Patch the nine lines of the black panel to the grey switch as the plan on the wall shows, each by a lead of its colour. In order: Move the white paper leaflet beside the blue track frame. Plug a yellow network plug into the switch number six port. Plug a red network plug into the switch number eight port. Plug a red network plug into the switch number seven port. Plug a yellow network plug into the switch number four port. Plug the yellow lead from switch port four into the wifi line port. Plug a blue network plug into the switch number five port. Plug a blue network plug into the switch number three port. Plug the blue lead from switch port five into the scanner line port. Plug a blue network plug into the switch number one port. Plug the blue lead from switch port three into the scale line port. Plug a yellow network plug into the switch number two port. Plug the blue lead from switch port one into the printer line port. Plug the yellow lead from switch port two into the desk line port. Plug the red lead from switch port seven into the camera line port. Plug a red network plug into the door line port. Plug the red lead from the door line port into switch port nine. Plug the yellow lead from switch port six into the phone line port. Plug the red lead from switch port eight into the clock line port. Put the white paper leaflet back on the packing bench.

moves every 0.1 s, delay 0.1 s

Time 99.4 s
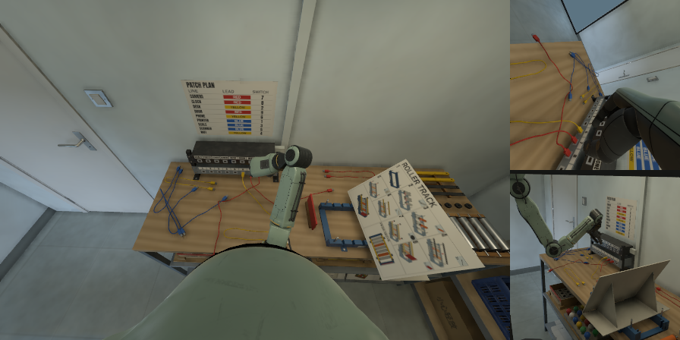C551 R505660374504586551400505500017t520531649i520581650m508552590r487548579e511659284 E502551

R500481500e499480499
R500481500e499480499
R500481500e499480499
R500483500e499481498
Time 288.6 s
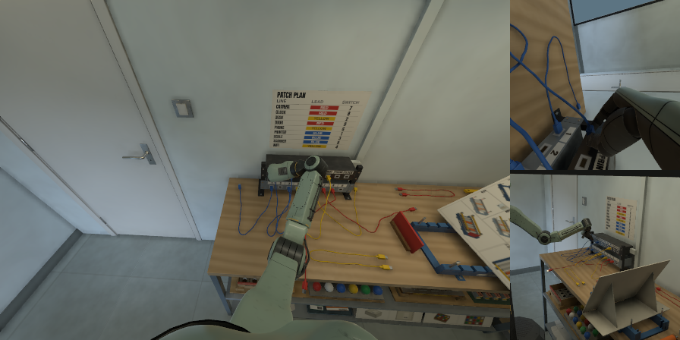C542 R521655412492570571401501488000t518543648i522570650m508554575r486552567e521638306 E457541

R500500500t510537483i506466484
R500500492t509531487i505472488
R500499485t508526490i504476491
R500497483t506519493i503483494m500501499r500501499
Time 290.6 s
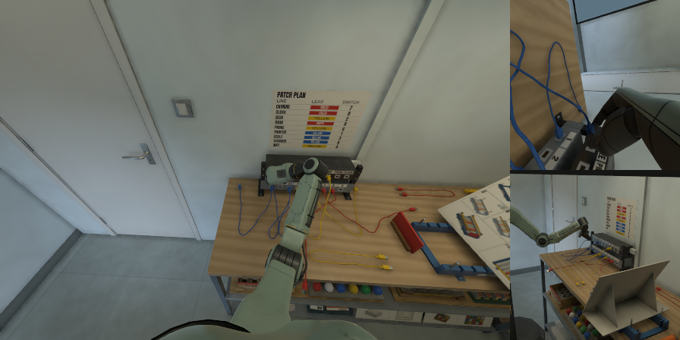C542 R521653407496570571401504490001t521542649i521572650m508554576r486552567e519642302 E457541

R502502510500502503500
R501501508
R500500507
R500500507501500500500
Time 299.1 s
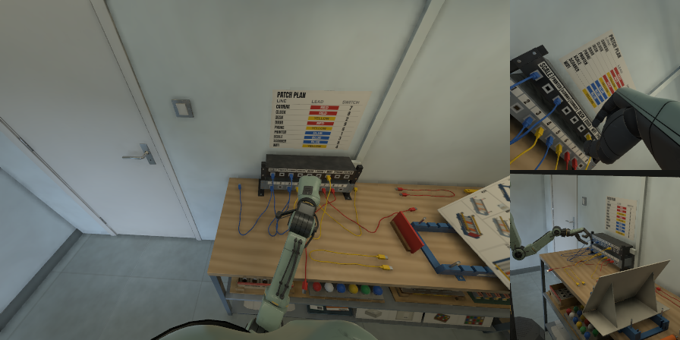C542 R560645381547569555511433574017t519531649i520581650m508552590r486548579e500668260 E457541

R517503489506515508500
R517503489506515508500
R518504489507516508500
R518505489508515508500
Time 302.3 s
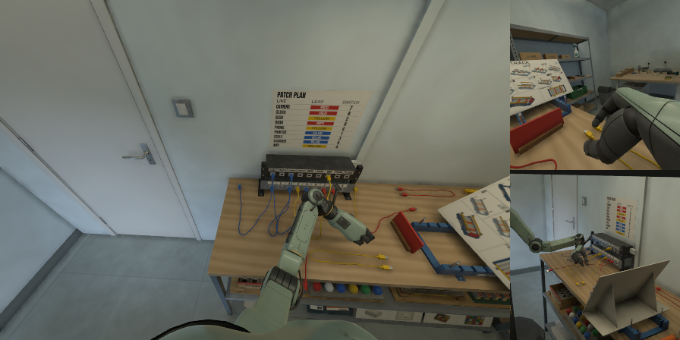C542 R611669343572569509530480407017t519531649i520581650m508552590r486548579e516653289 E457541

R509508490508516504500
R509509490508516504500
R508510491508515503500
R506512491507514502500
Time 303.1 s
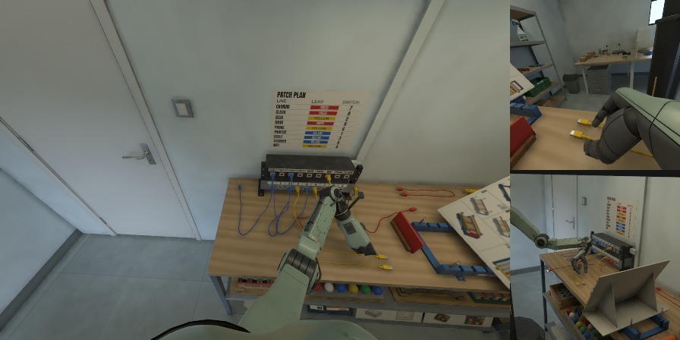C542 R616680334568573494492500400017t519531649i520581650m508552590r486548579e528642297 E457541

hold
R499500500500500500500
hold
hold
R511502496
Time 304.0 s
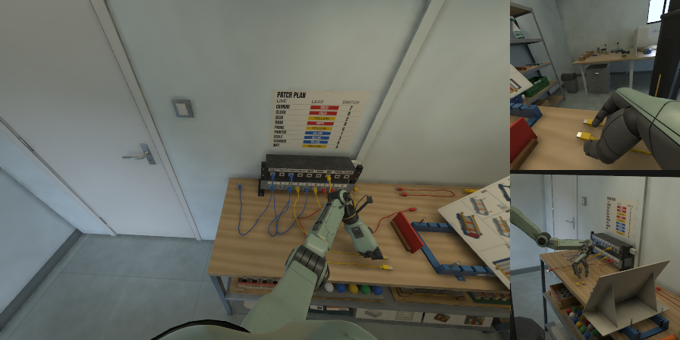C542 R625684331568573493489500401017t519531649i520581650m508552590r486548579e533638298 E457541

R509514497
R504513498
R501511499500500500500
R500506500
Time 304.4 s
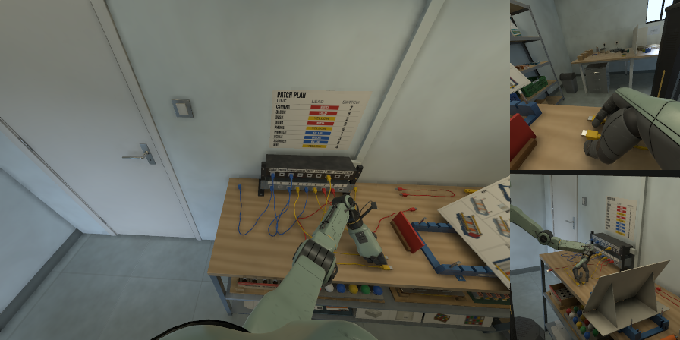C542 R630690330568573492488500401017t519531649i520581650m508552590r486548579e539632300 E457541

hold
hold
hold
R500500500
hold
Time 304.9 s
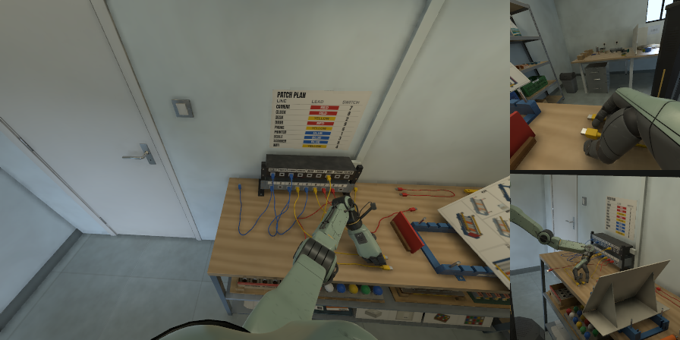C542 R629691330568573492488500401017t519531649i520581650m508552590r486548579e539632301 E457541

R500501498
R500502496t500503500i500498500
Rt500506500i500495500
Ri501495500
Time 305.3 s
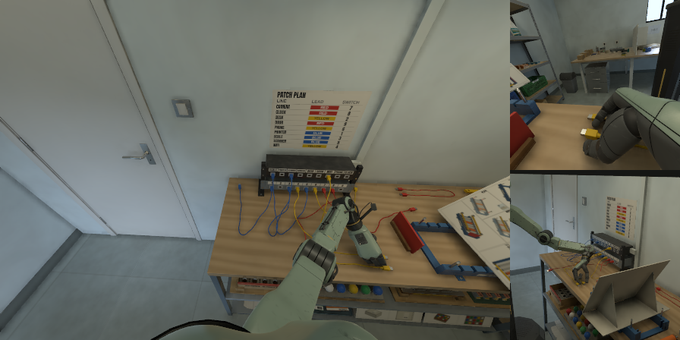C542 R630692329568573492488500401016t520531649i520580650m508552590r486548579e539632300 E457541

R500501499t499506500i501495500
Rt499505500i501495500
Rt498505500i500495500
Rt498506500i500495500
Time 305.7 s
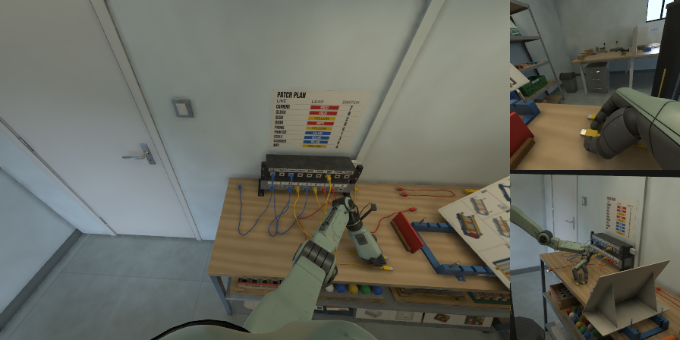C542 R630692329568573492488500401006t521537649i521573650m508552590r486548579e539633300 E457541

Rt498506499i500495500
Rt499507498i501494498
Rt500520493i503481493m500500497r500500497
Rt502532487i506470486m500499496r500500496
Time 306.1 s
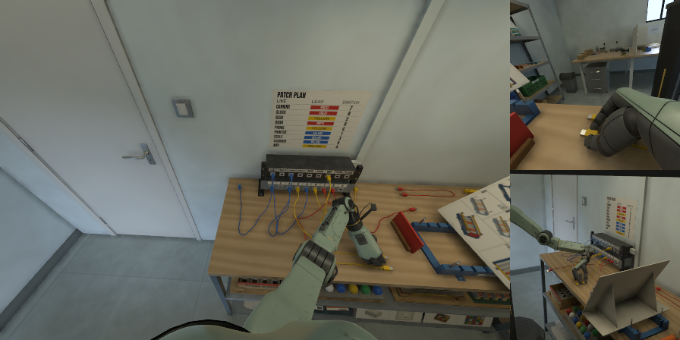C542 R630692329568573492488500401003t521540649i521570650m508552590r486548579e539633300 E457541

Rt503535485i507467484m500500496
Rt503535485i507466484m500500496r500500497
Rm500500496r500500497
R500500500m500500496r500500497
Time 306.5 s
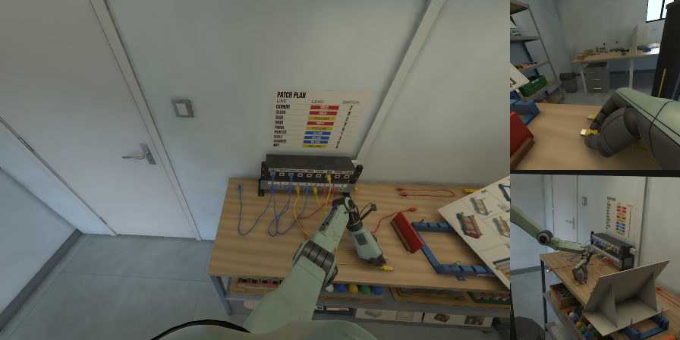C542 R630692329568573492488500401000t521541649i521570650m508552584r486548575e539633300 E457541

R500495501m500500496r500501497
R500487502500499500500t502532486i506469485m500500496r500501497
R497477505500497500500t502525491i505476490m500500496r500501497
R491472509500495500500t501517494i503483493m500500497r500501497
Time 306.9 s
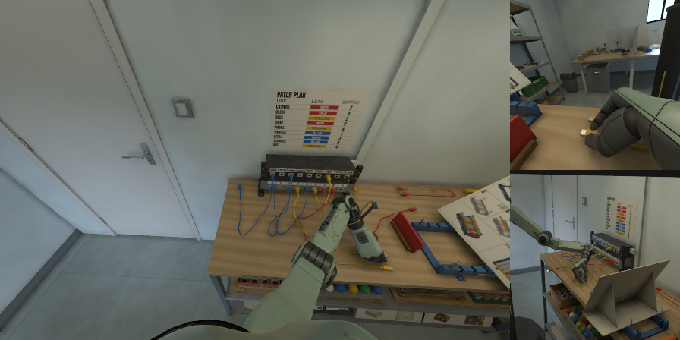C542 R629688329568573493489500401000t521542649i522570650m508552579r486549571e538634299 E457541

R482475514499492499500i499482492m500501497r500501497
R475481518499488499500t506522492i497478490r500501498
R468486522500485499500t507526491i503474489m500501499r500502499
R462489524500484499500t507529489i505471488
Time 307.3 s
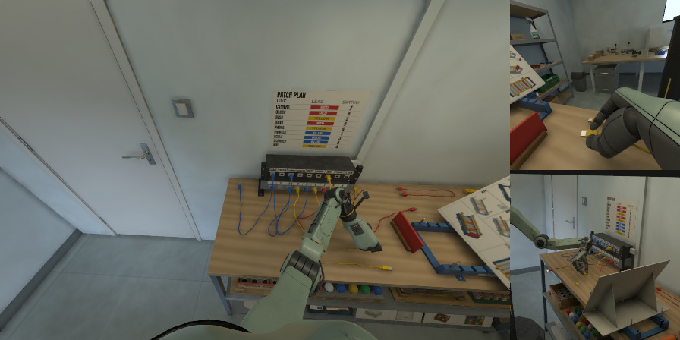C542 R621678337568573503504500400001t519541648i522570650m508553576r486551567e530642296 E457541

R458490524499483499500t506533486i506468485
R458489524499483499500t506535485i507466484
R458488523500484500500
R458487523500485500500
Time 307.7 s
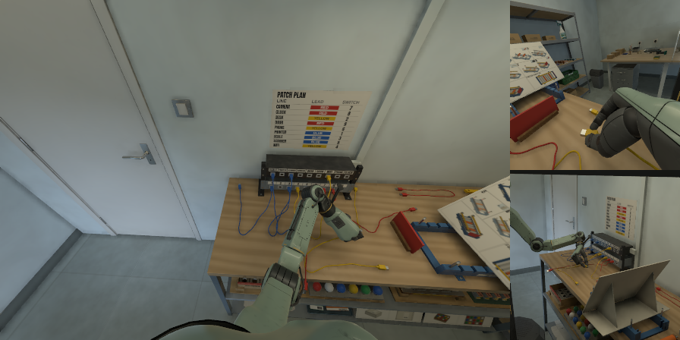C542 R603673348566573519529499404001t521542649i521570650m508554576r486552567e516651291 E457541

R458487522500484500500
R457487522500484501500
R457487521500483501500
R458487521501483500500
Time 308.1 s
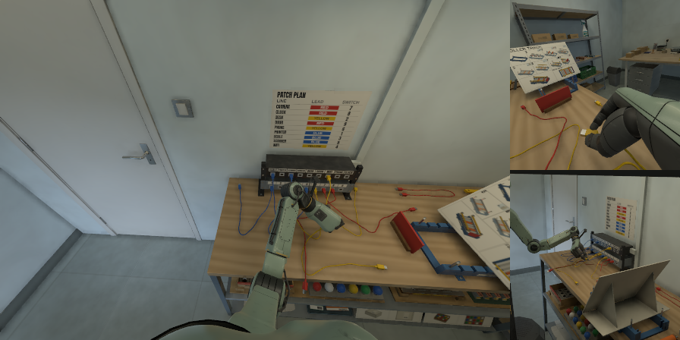C542 R583667359558573535551500414001t521542649i521570650m508554575r486552567e506656288 E457541

R458488520501483500500
R457488520500483500500
R456490520500483499500
R455490519501484499500
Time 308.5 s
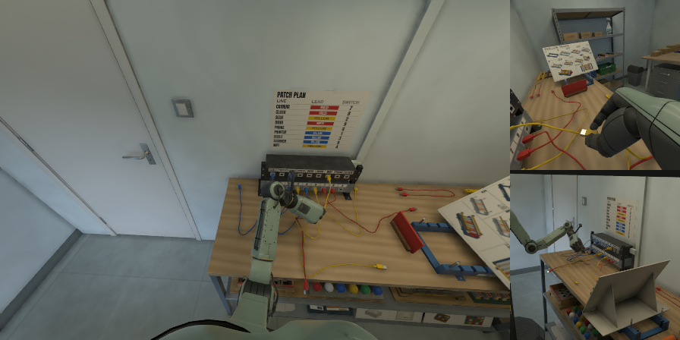C542 R564662369548573549572499431001t521542649i521570650m508554575r486552567e498660284 E457541

R456491519501484499500
R457492521501484499500
R462493523501483500500t505534485i506467484
R469494525500482501500t505530487i506470486
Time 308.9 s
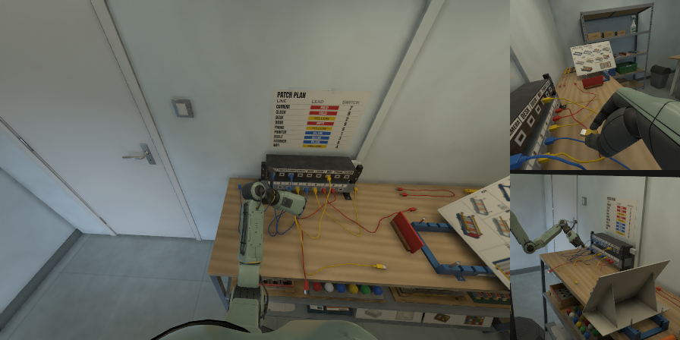C542 R544658379536572560587499450001t521542649i521570650m508554575r486552567e491661282 E457541

R480497528500483501500t504529488i505471487
R491500531499483501500t505532487i506468485
R499511532499485501500t505534485i506466483
R505522533500488501500
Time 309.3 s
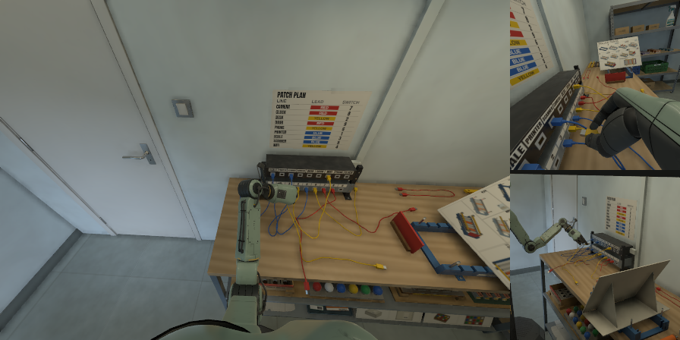C542 R535657392518573566597499474001t521542649i522570650m508554576r486552567e490660283 E457541

R506532528500491500500
R505537521500495500500t503535485
R502534513501498501500
R501526507501499501500
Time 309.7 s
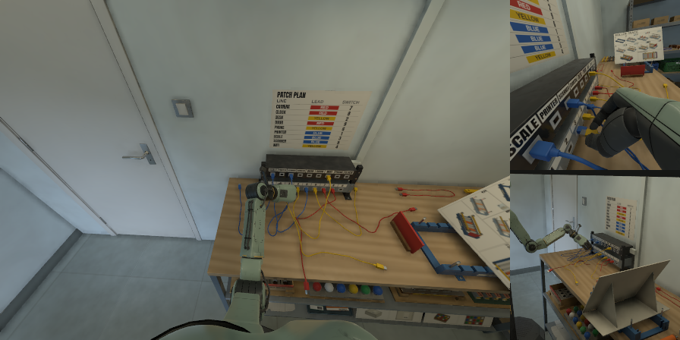C542 R536671403510574567599499485001t520542648i522570650m508554576r486552567e492660285 E457541

R501515503t504534485i506466484
Rt503527489i504473488m500501499
R501501499t503520493i503480492r500500499
Rt502517495i502483494
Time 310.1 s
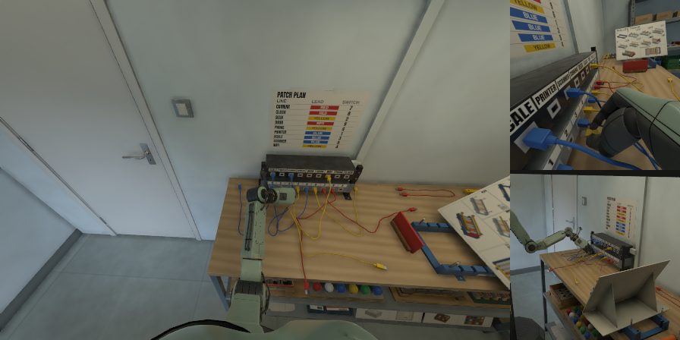C542 R536677404510573568599500486001t518542648i523570650m508554575r486552567e493660284 E457541

Rt503517495
Rr500500501
hold
R501500500
hold
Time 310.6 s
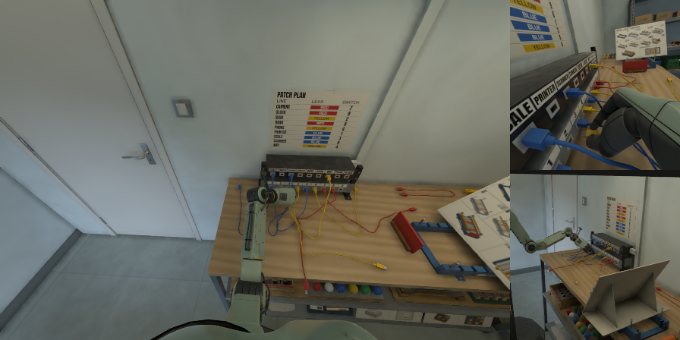C542 R537677404510573568599500486002t518541649i521570650m508555575r486552567e493660284 E457541

hold
R492502503500502501500
R485503506500505502500
R487502508500506502500
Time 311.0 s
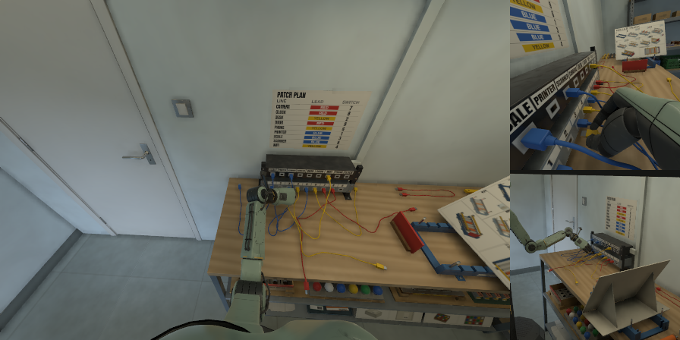C542 R536677405510573567599501484002t518541649i521570650m508555575r486552567e492660285 E457541

R493500507500506502500
R497500505500504502500
R499499505500503501500
R500500505
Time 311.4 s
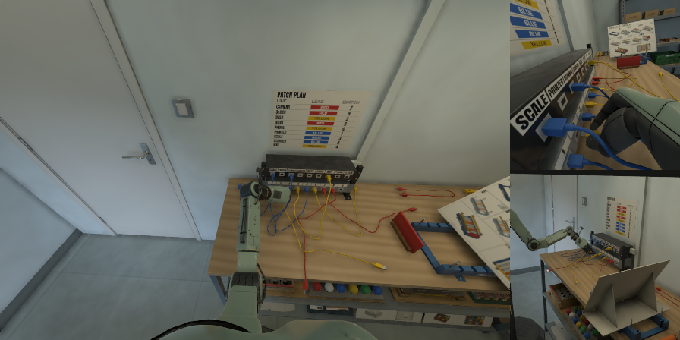C542 R532678407513573567597504476002t518541649i521570650m508555575r486552567e490657290 E457541

R500500506
R500499507500501500500
R500500507500502500500
R500501506500504500500t503519494i503481493m500499501
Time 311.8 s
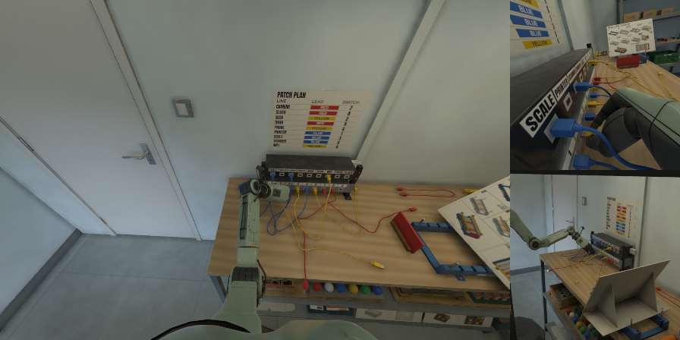C542 R532678410515573566597504474002t518541649i521570650m508555575r486552567e490655293 E457541

R500501507500504500500t504522492i504477491
R500501507499503500500t506526491i505474490m500500501
R500502505t507528489i506471487
Rt507531488i503467485
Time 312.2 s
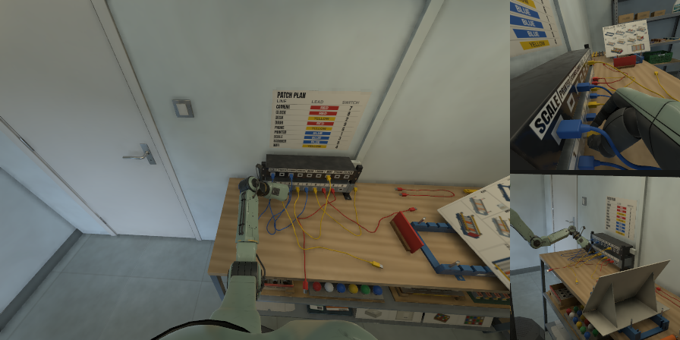C541 R532678412518573565595504470000t516543648i524571651m508554575r486552567e490653297 E457541

Rt508533486i502464482
hold
Rt511537483i507460479
R499503503t512540481i508458477
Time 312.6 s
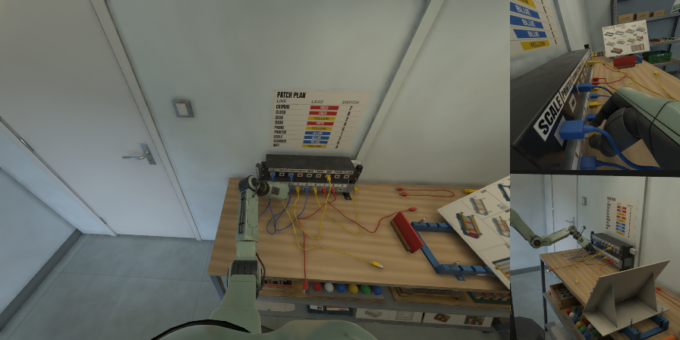C541 R532677412518573566595504469000t513544647i522571651m508554576r486552567e490653297 E457541

R499503505499501500500t512540480i508457476
R499503506t512540480
R499503506
hold
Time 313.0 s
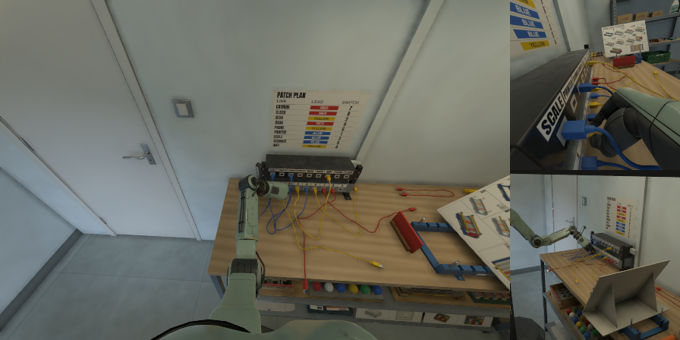C541 R532677413519573565595504469000t511546647i522571651m508554576r486552567e490652298 E457541

Rt513538482
R499504502t511528488i505467484m500500502r500498503
R499504500499499500500t509507498i501488495m500498508r500497508
R499504499t508492501i499504499m500497510r500499508
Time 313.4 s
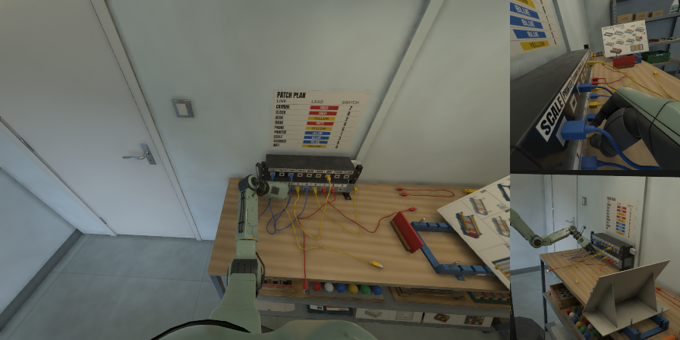C541 R532677413518573565595504469000t512545647i523571651m508554577r486551569e490652298 E457541

Rt507490502i498506500m500499509r500498508
R500501499500500500500t507492501i498506500m500500506r500499505
R500500498t503494501
R499501492i500501500
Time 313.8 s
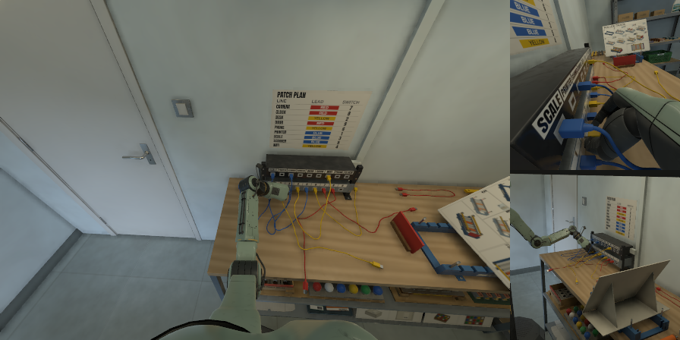C542 R532678412517574565595505469010t521535649i521577650m508552588r486548579e490653296 E457541

R499502486r500500501
R499502485i500499500
R499501488t499500500
R500501493
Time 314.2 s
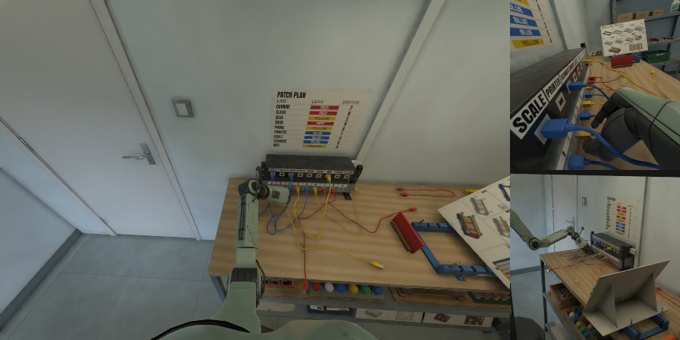C542 R532679407518574565595504469012t522533649i521577650m508552589r486548580e490656292 E457541

Rt498501500
Rt499502500
Rt499502500i500498500
Rt499505500i500495500
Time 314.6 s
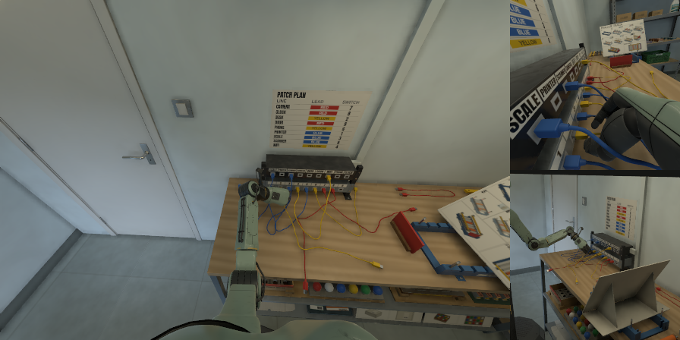C542 R532679405518574565595504469011t520534649i521577650m508552589r486548580e490657290 E457541

Rt499506500
Rt500506500i501495500
Rt500506500i501495500
Rt500505500i501495500
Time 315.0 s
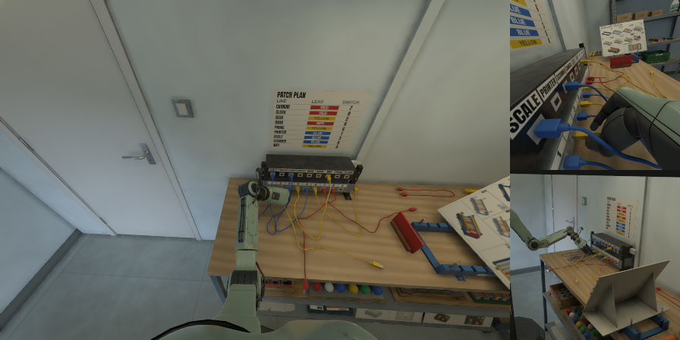C542 R532679405518574565595504469001t520541649i521571650m508552589r486548580e490657290 E457541

Rt500505500i500495500
Rt501507498i501494498
Rt502518494i503482494m500500497r500500497
Rt503522492i504479492m500500496r500500496
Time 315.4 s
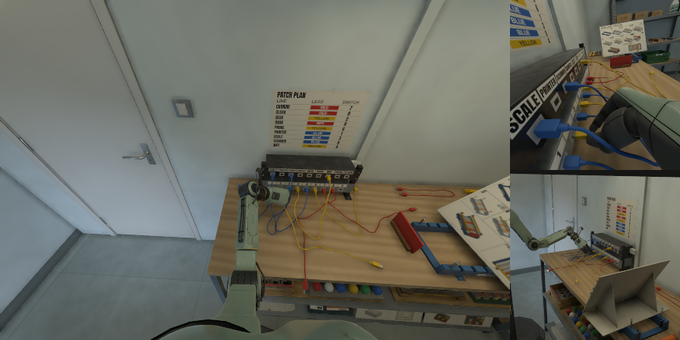C542 R532679405518574565595504469000t519546649i522566650m508552589r486548580e490657290 E457541

R500500501t502520493m500500496
R499499508t502515495i502486495m500500496r500500497
R498499515t501509497i499493497m500500496r500500497
R497500518t503506498i499493497r500500497
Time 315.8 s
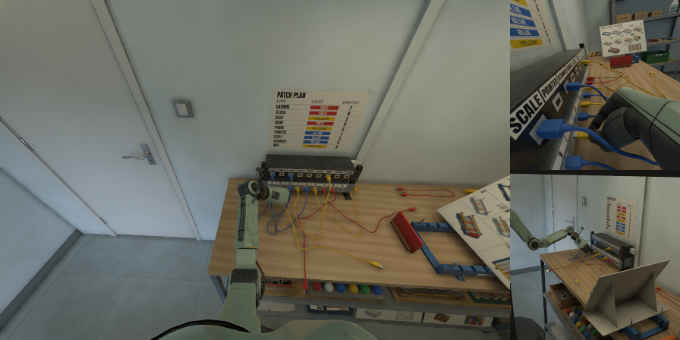C541 R532679407518574565595504469000t516552647i524562650m508552583r486549575e490656292 E457541

R497501520t505506498i501491496m500501498r500501498
R498503520t506507498i502489496m500501500
R498504520i502487496
R498505519t507508498i503486495m500500501
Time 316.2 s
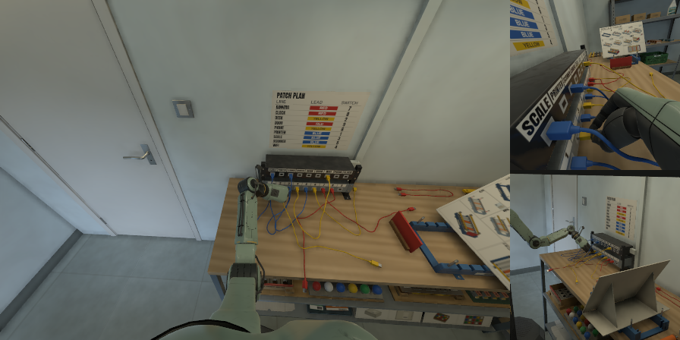C541 R532677410519574564595503468000t514554646i522565650m508553581r486549572e489654297 E457541

Ri503484494r500500501
Rt507509497i503483494
Rt507510496i503482493
Rt508511496
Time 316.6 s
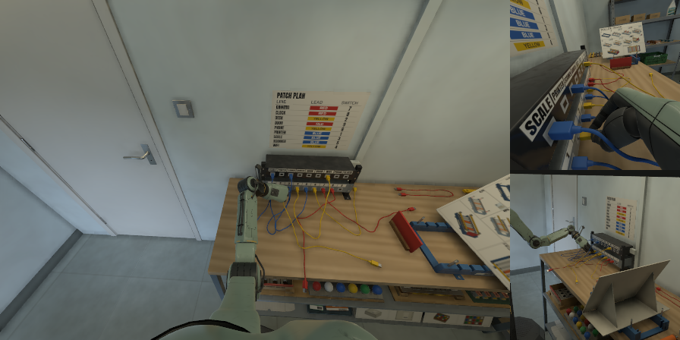C541 R532677410519574564595503468000t513554646i522565650m508553582r486549573e489654297 E457541

Rt508512496i504480492r500500499
R498507517t508513495
R499507508t508514495i504479491
R501509496t511512496i500477490m500500499
R502508499t509512495i495477489
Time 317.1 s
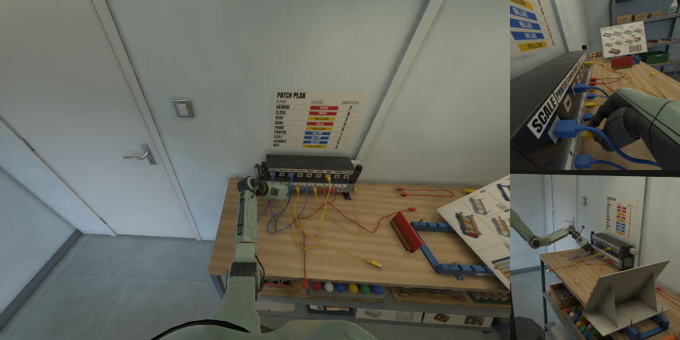C541 R531677410518574565595504469000t512558644i531565651m508553582r486549572e489654296 E457541

R503504507t506511495i496492496r500501499
R502502511t507507498i498495498
R501502514t508502500i497501500
R502502515t508502500i497502500m500500501r500499501
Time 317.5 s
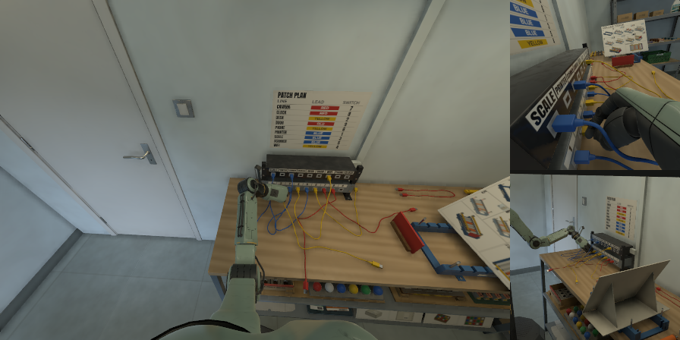C541 R531678410518574565595504469000t513562643i528548644m508553581r486550572e490654296 E457541

R502503515t510500502i499500500m500499501
R502502514t511501501i500498499
R502502513t511501501i500496498
R501503512t512502501i501495498
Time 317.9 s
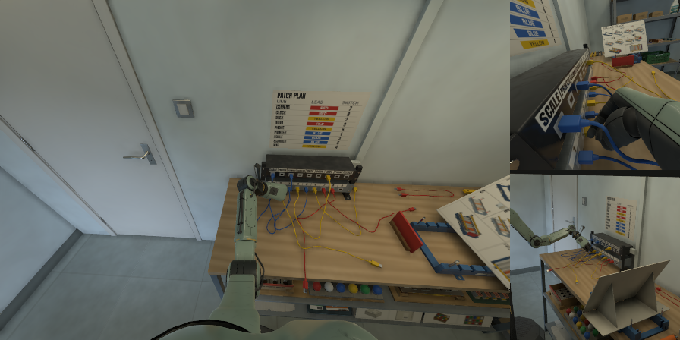C541 R531677412518574565595504469000t509563642i525552646m508554581r486549573e489653298 E457541

R500504512t512503500
R501506511t511501501i500498499
R502506510t511496504i499503501
R504506510t510491506i498508503m500499502r500500501
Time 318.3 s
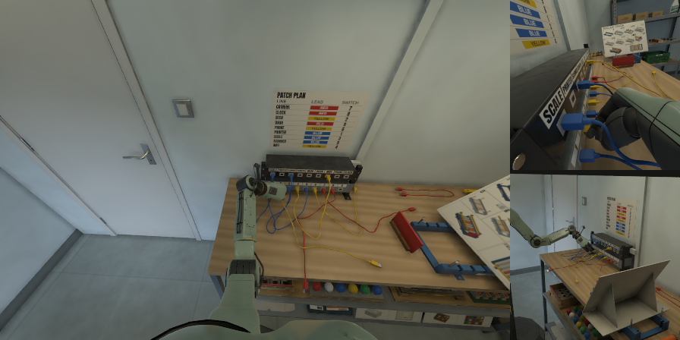C541 R530678413518574565595504469000t510563641i525551645m508554581r486549573e489652298 E457541

R505506510t510491506m500499503r500500502
R506505510m500499504r500500503
R505504510
R503503511
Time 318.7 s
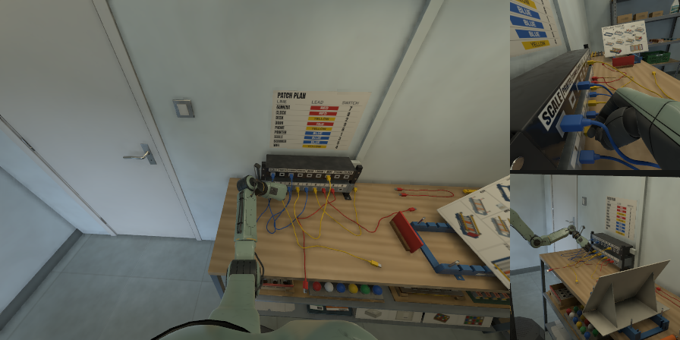C541 R531677413518574565595504469000t509562642i524553646m507553582r486549575e489653298 E457541

hold
Rt511492504
R502506510
hold
